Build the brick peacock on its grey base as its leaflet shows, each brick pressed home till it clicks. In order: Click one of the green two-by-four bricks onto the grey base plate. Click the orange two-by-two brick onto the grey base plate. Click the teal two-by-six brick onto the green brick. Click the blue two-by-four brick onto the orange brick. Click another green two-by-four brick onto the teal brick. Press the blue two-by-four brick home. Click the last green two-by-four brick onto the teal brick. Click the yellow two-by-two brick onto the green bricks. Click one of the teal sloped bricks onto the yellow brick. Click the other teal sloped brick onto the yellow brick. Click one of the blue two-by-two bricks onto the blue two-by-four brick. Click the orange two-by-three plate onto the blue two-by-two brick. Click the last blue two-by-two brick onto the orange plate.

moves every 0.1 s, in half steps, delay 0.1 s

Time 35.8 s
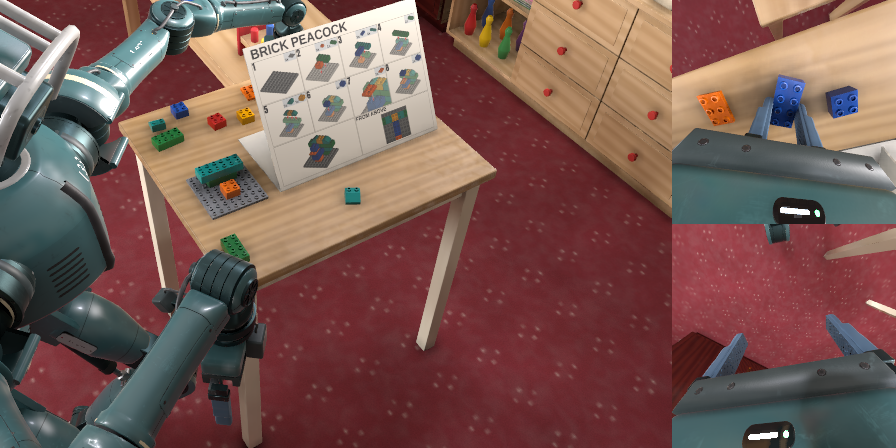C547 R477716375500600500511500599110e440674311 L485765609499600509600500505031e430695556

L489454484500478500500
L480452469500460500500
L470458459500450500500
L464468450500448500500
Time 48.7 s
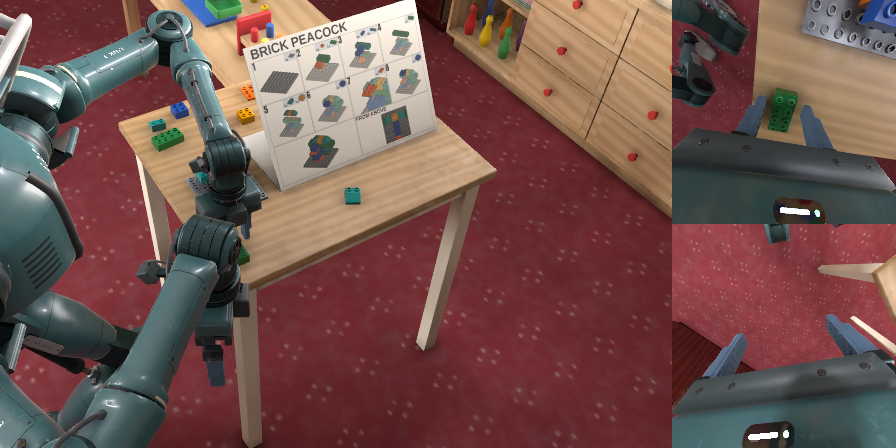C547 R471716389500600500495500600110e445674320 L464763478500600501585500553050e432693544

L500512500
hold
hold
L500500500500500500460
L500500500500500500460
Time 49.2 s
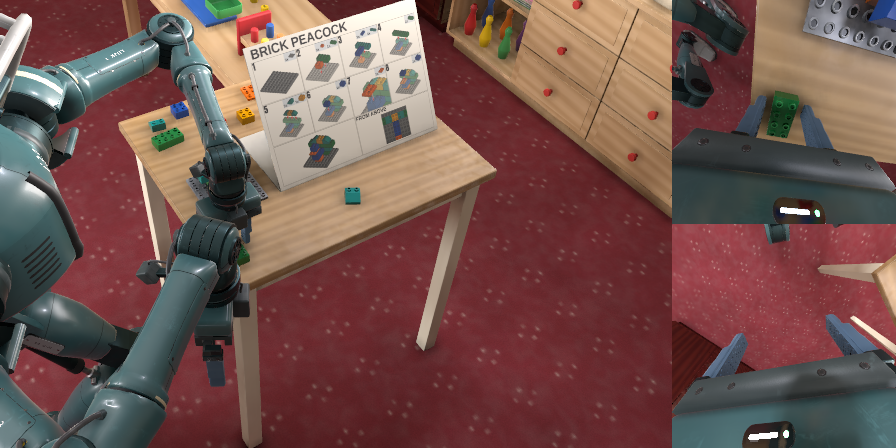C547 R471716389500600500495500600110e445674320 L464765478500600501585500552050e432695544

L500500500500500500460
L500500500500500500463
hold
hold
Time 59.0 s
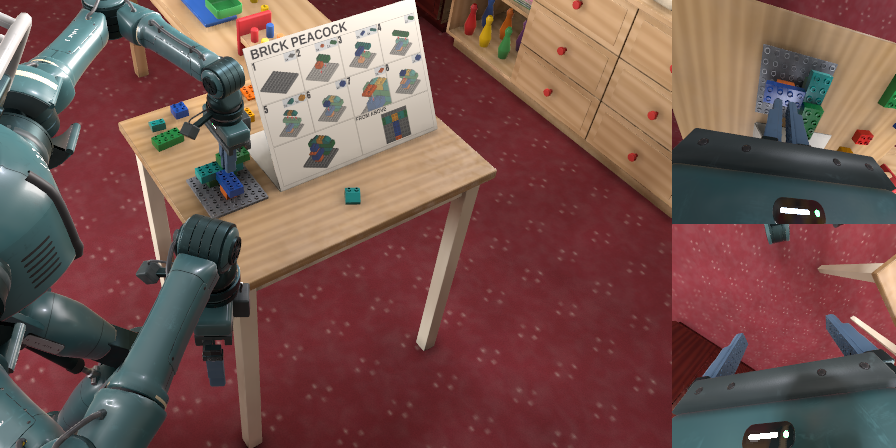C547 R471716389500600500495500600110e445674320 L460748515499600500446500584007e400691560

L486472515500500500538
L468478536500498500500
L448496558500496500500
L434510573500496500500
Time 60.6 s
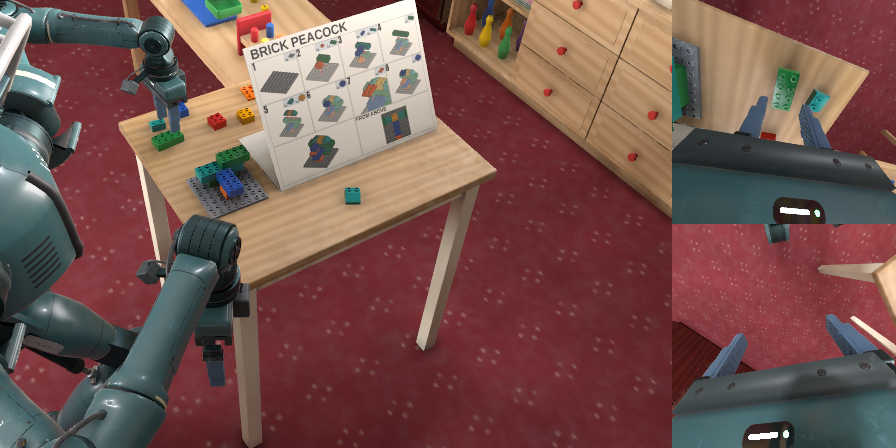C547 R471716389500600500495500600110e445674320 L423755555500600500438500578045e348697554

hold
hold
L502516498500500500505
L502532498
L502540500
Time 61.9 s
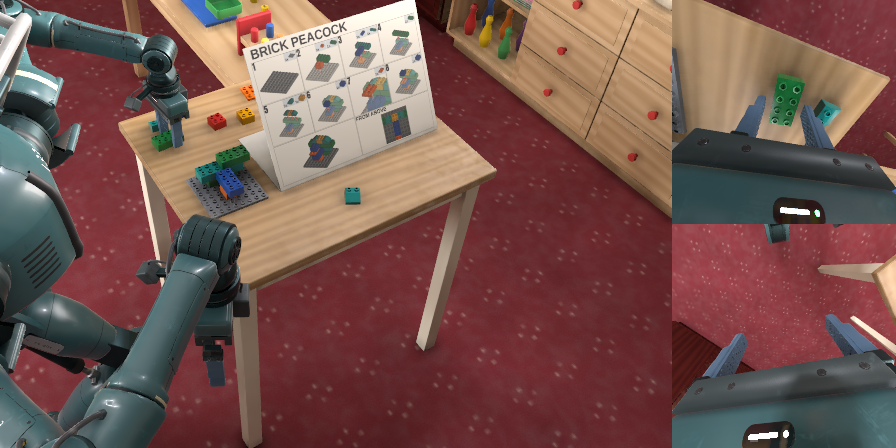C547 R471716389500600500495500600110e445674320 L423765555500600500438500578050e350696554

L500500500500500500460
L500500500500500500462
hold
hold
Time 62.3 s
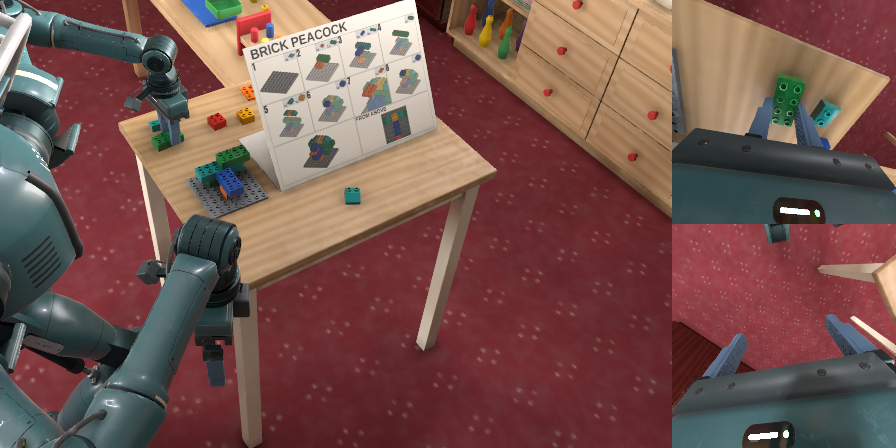C547 R471716389500600500495500600110e445674320 L423765555500600500438500578031e350696554

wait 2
L502482500e498508498
L503462495
L511442484500504500500
L521434470500506502500
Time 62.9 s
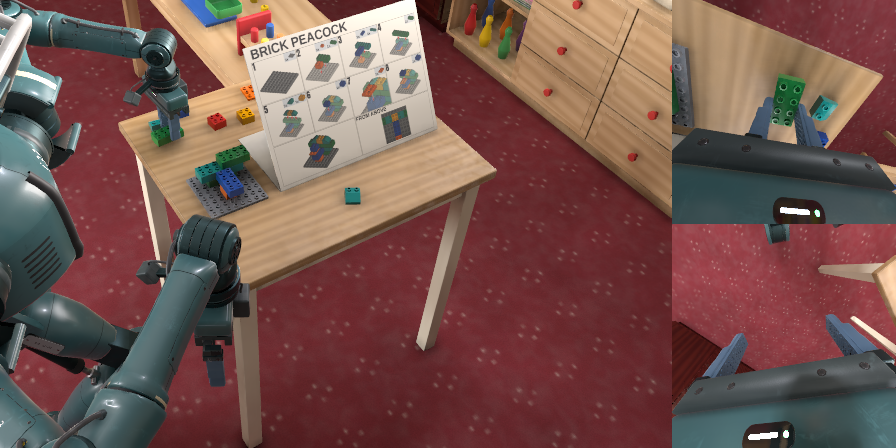C547 R471716389500600500495500600110e445674320 L423760554500600500438500578031e349697554

L538438450500506502500
L549450436500506500500
L556462427500506500500
L557472423498506500500
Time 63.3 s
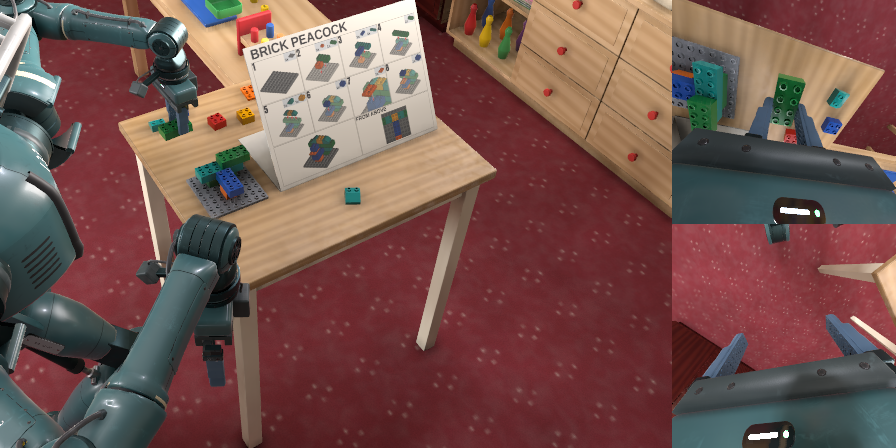C547 R471716389500600500495500600110e445674320 L432748543500600501442499581031e357696558

L559480420498506500500
L557484424500506500500
L549494434500506498500
L537506448500506498500
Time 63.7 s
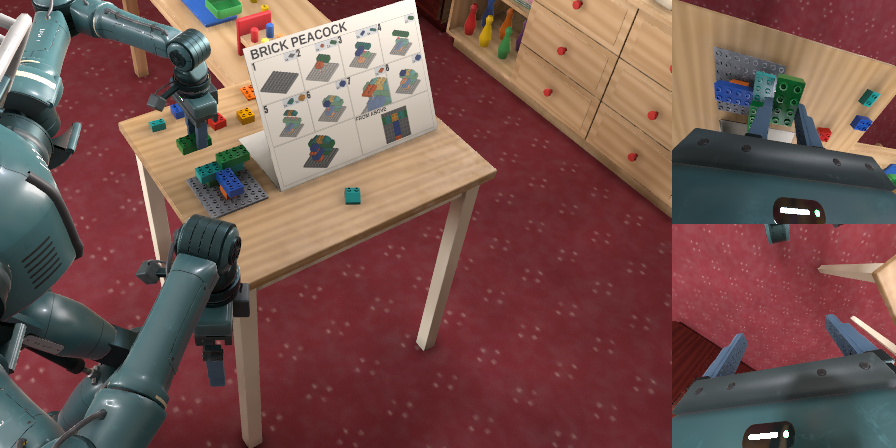C547 R471716389500600500495500600110e445674320 L444743527499600501445499584031e376693561

L521518472
L508522490
L500516500
hold
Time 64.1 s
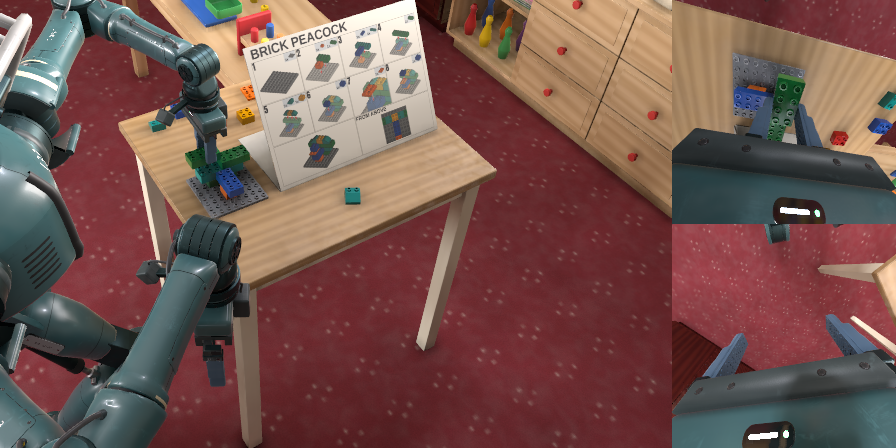C547 R471716389500600500495500600110e445674320 L448747522500600500447500585031e385692562

hold
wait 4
L500510498
L502518498
L502520500
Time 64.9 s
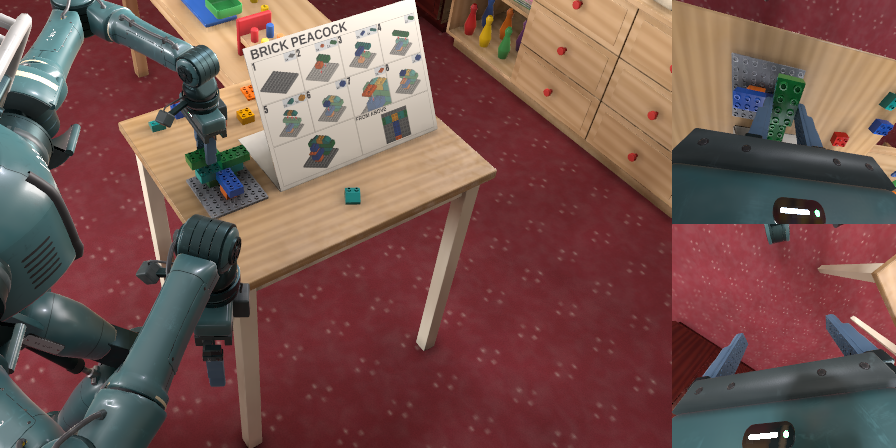C547 R471716389500600500495500600110e445674320 L448748522500600500447500585031e385692562

L502516502
L502514502
L502514500
L500512500
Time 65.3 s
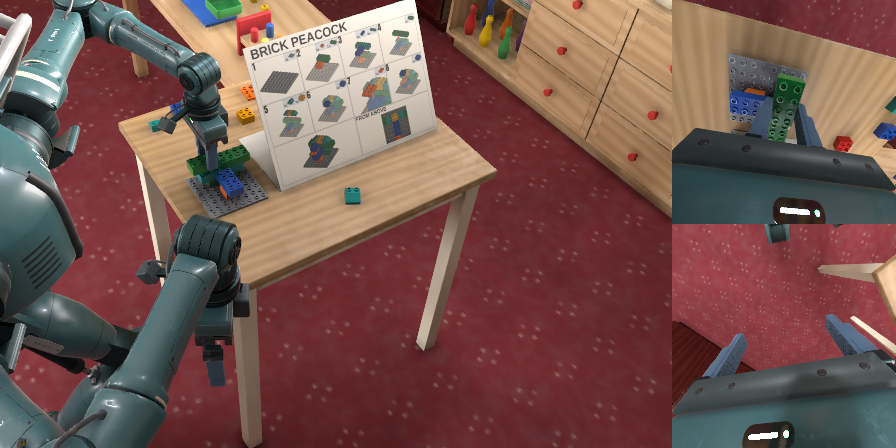C547 R471716389500600500495500600110e445674320 L448751522500600500447500585031e386693562

L500510500500498500500
L498512500
L498520500
L496528501
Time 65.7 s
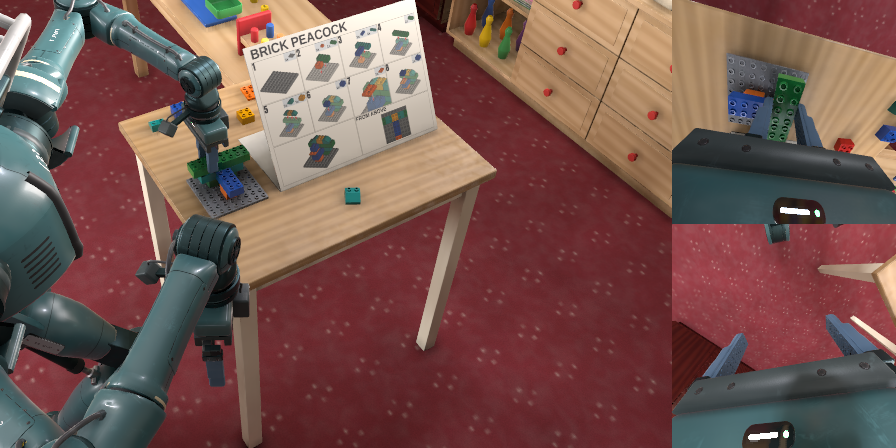C547 R471716389500600500495500600110e445674320 L448753522500600501446499584031e386693562

L496532501
L496534501498500502500
hold
hold
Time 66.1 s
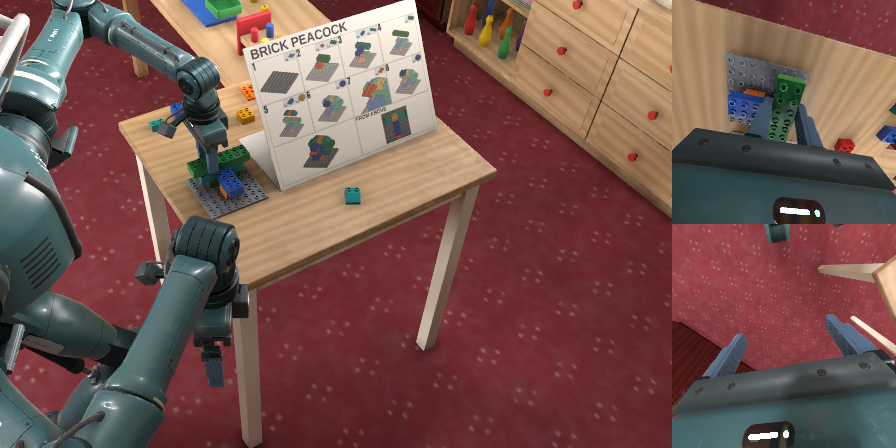C547 R470716389500600500495500600110e445674320 L449754522501600501446500584032e385693562

hold
L498512500
L498496500
L498492498
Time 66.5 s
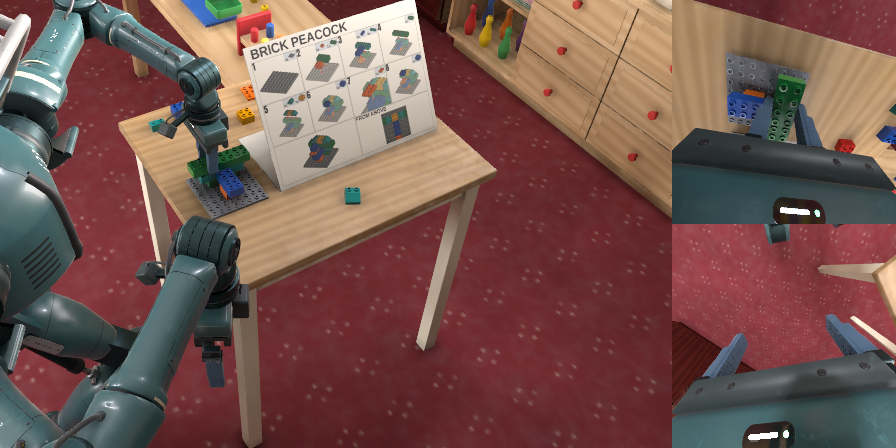C547 R471717389500600500495500600110e445674320 L448754522500600501446500584031e386693562

hold
L500496500
hold
hold
hold
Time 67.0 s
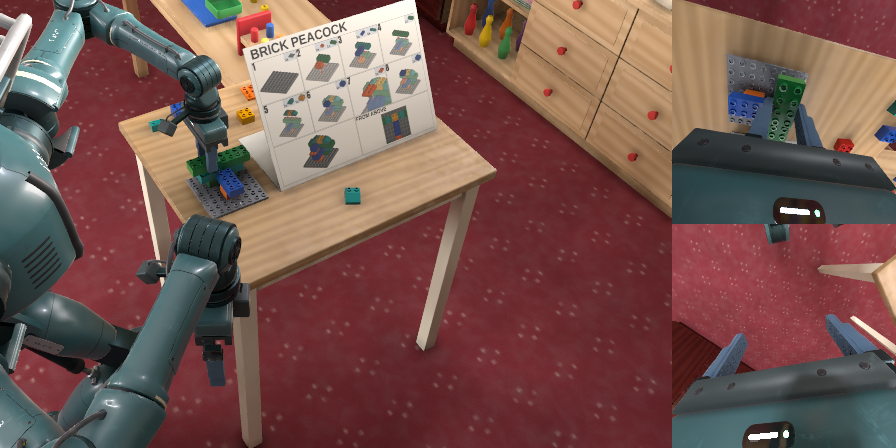C547 R471716389500600500495500600110e445674320 L448753521500600500446500584031e386693562

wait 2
L502502502500502500500
L502504502
L500506500
L500506500
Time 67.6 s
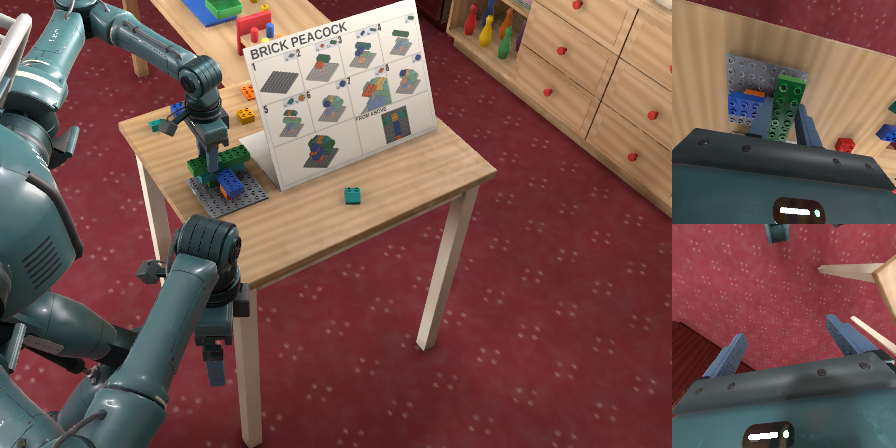C547 R471716389500600500495500600110e445674320 L449753522500600500447500585031e386693562

L500508500
L498514500
L496518501
L496524501
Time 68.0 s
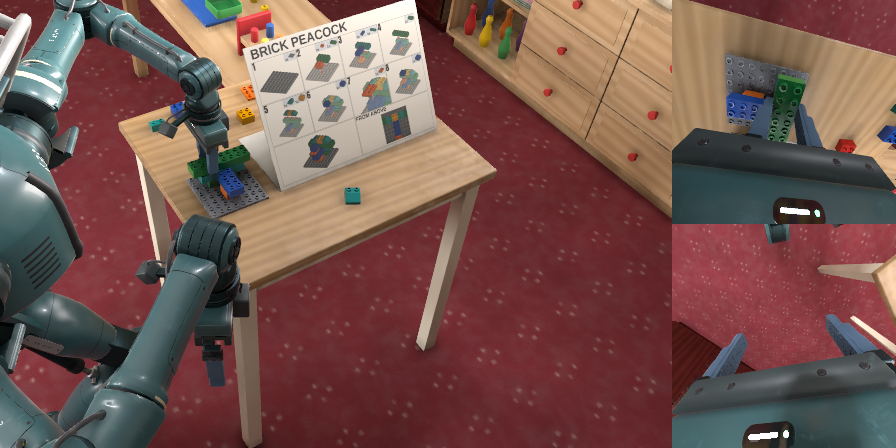C547 R471716389500600500495500600110e445674320 L449754522500600500447500585031e386693562

L494528501
L494526501
hold
hold
L498512500
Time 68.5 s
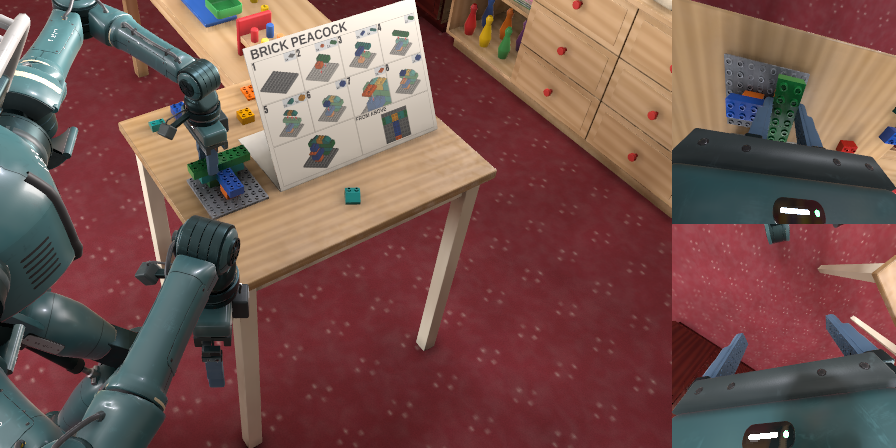C547 R470716389500600500495500600110e445674320 L448755522501600500447500585031e385693562

L500502500501500504514
L500498500
hold
hold
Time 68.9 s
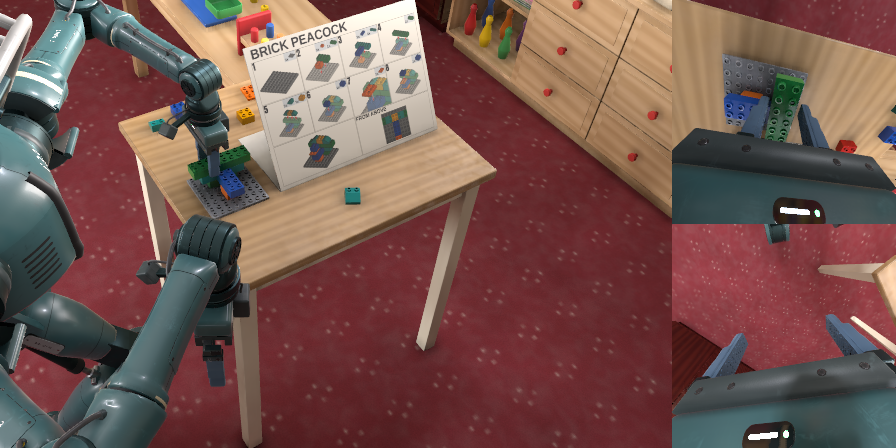C547 R471716389500600500495500600110e445674320 L448755522500600500447499585045e386693562

hold
hold
L500482500
L498466502500502500505
L492456522500510500500
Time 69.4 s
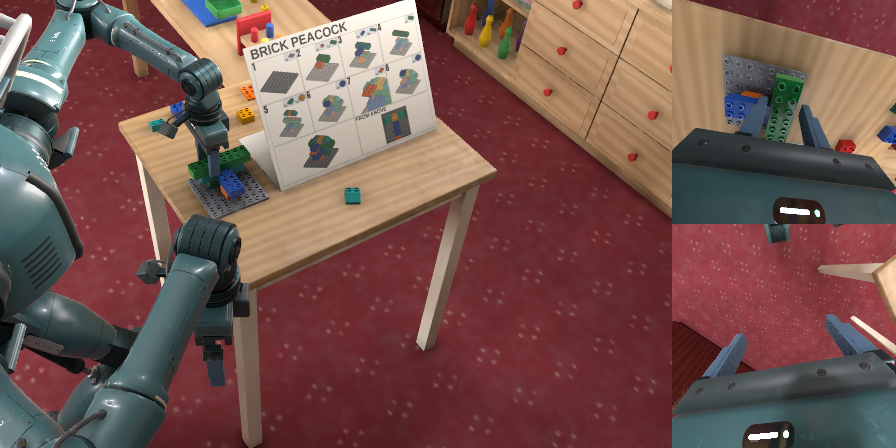C547 R471716389500600500495500600110e445674320 L449753522499600500447499585045e386693562

L484458546498522500500
L480474569498540500500
Re500500498 L479496583500554500500e440512497
L482512591500562500500
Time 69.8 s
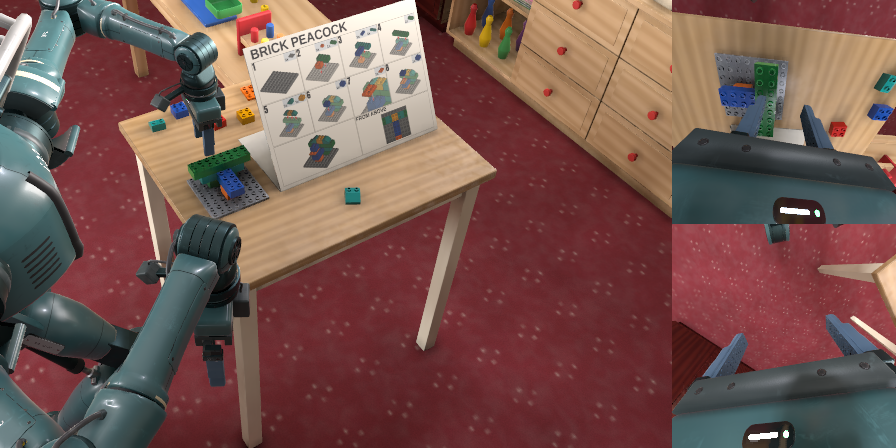C547 R471716389500600500495500600110e445674320 L446745530500600500462500592050e378692562

L488516592500562500500
L494518591500562502500
L506518590500562500500
L522518587500562500500
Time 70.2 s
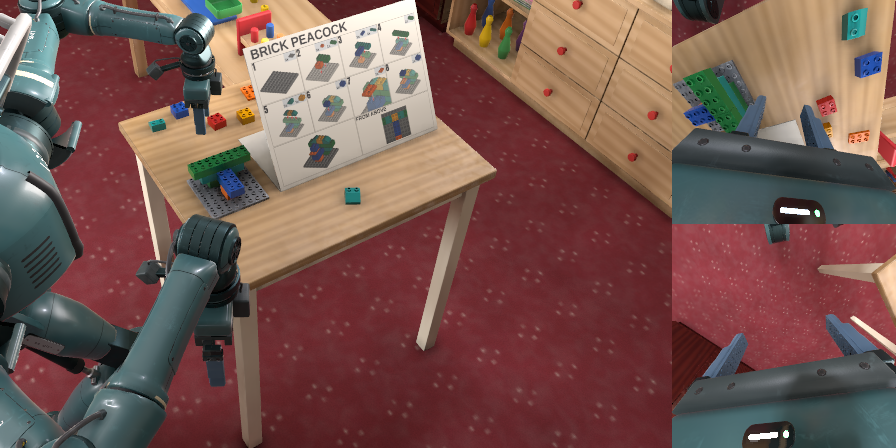C547 R471716389500600500495500600110e445674320 L443748550500600500505500600050e369694561

L537518583502562500500
L552518574502564500500
L560518564500564498500
L562514550500562498500
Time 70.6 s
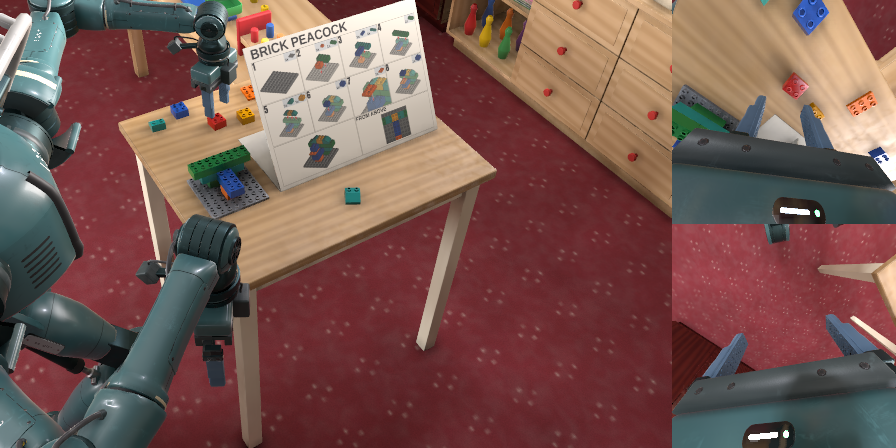C547 R471716389500600500495500600110e445674320 L450752567499600500549500587050e376693561

L555510537502560500500
L545506522502550500500
L531506513502536498500
L515502505502520498500
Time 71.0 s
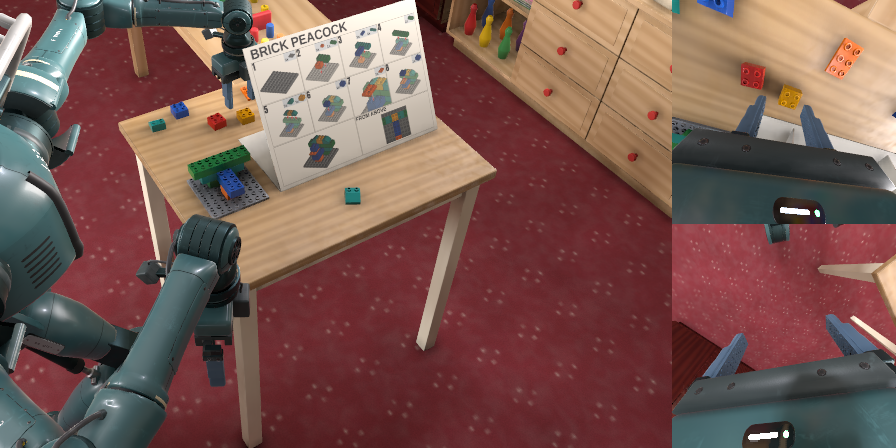C547 R471716389500600500495500600110e445674320 L461754576499600500580501560050e388692561

hold
L502500500
L502500500500500500500
hold
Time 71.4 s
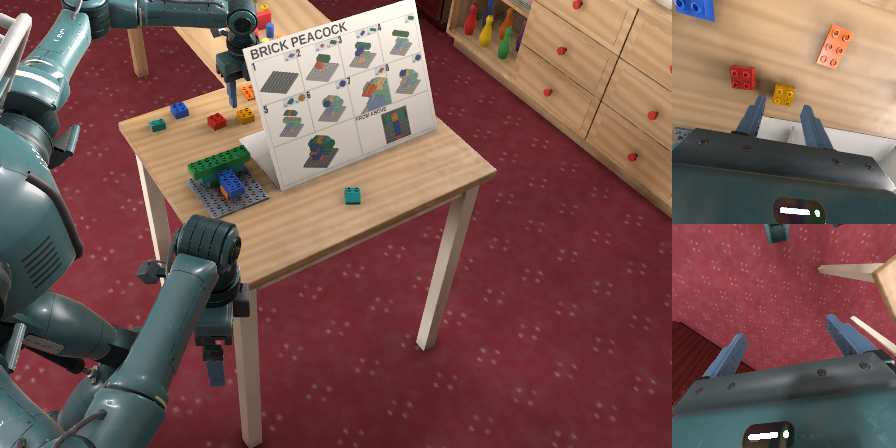C547 R471716389500600500495500600110e445674320 L463755577500600501585499553050e390692561

hold
L500516498
L500534498
L498542500
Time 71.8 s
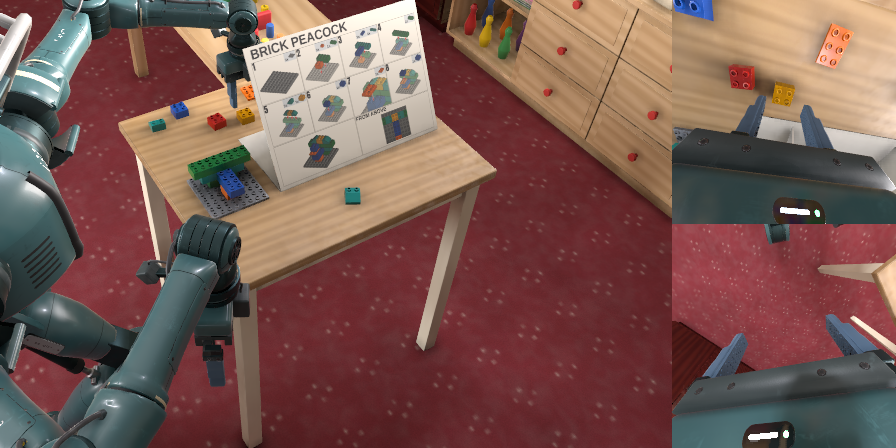C547 R471716389500600500495500600110e445674320 L463756577500600501585500553050e390693561

L500540500
L500532500
L500522500
L500512500
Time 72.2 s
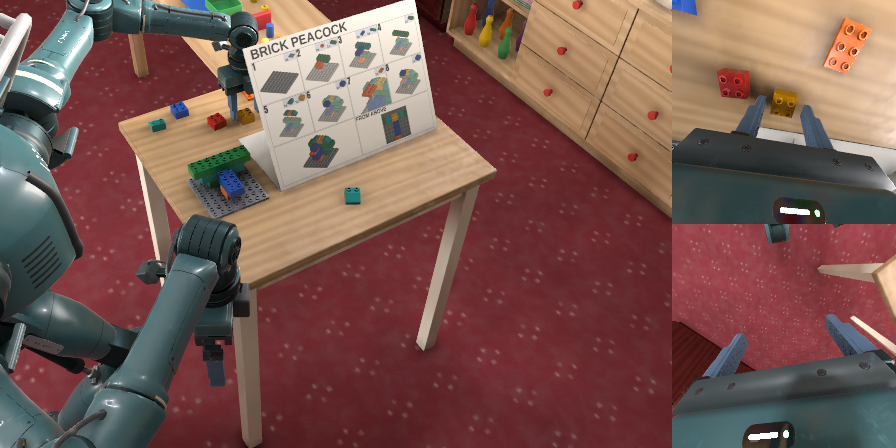C547 R471716389500600500495500600110e445674320 L463764577500600501585500553050e391694561

hold
L500500500
L500500500500500500460
L500500500500500500460
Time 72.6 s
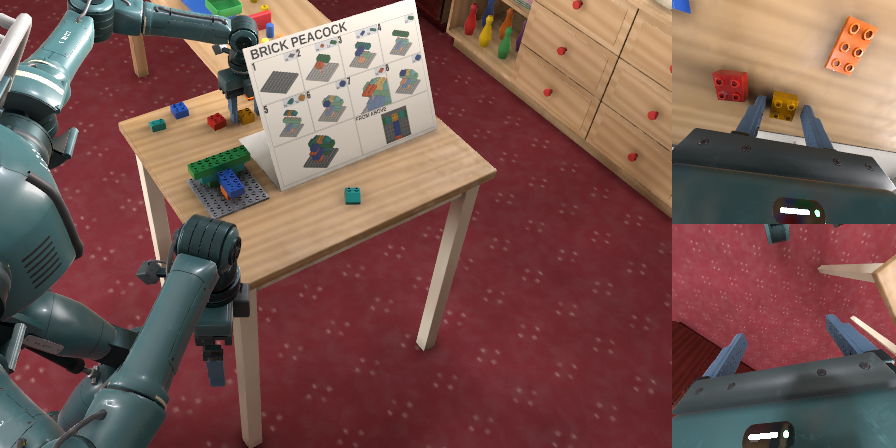C547 R471716389500600500495500600110e445674320 L463765577500600501585500553050e391694561

L500500500500500500460
L500500500500500500465
hold
hold
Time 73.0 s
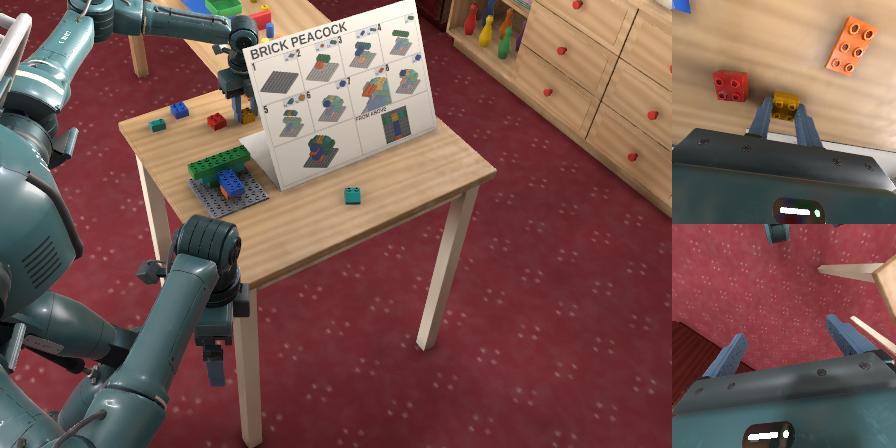C547 R471716389500600500495500600110e445674320 L463765577500600501585500553031e391694561

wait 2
L498482500500494500500
L493462497500486500500
L479444487500466500500
L462436479500448500500
